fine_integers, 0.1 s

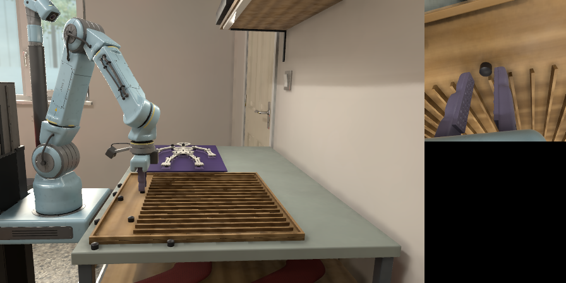R 372 -200 893, 0 0 -100, 0 100 0, 25. Base. Camera 495 -1087 1173, 8 98 -18, 100 -7 2
37212,-20036,89284,-27,31397,75,2488,0,0,0

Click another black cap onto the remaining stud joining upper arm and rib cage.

37211,-20034,88384,-22,31385,46,2488,3,-4,0
